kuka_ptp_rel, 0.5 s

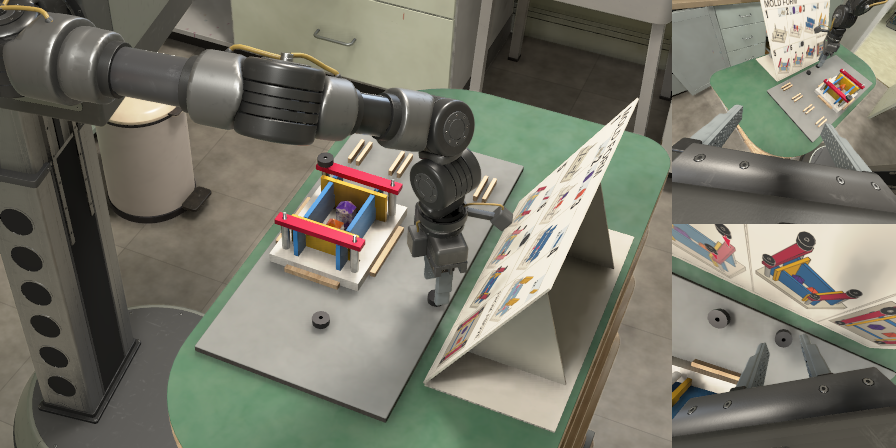R joints 95 9 -127 63 -60 20 -61, 637 -178 51, 0 0 -100, 48 -88 0, 44. L joints 49 74 -25 111 -67 21 -107, 510 370 295, 43 -68 -59, -85 -53 0, 110. Torso joints 809. Base. Camera 821 -1314 1246, -21 70 -68, 96 28 -1

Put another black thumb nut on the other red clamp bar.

R: PTP_REL {A1 -2.47, A2 -0.39, A3 -0.44, A4 -1.92, A5 1.62, A6 -0.56, A7 -0.65}
L: PTP_REL {A1 -0.09, A2 0.08, A3 0.05, A4 0.08, A5 0.09, A6 0.03, A7 0.04}
